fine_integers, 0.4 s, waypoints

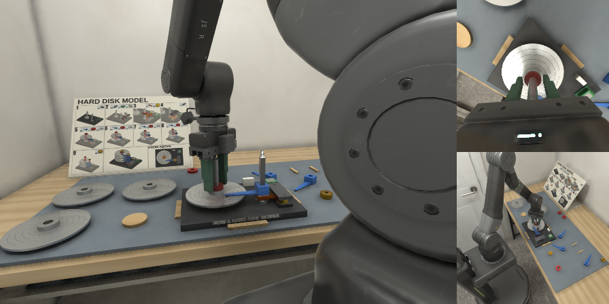R 452 42 67, 0 0 -100, 57 -82 0, 42. Base. Camera -23 175 261, 92 -32 -24, -34 -94 -3
45213,4168,6729,29960,9428,15,4227,0,0,0

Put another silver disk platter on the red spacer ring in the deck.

45253,4232,7803,29909,9408,-57,4755,-11,-1,-1
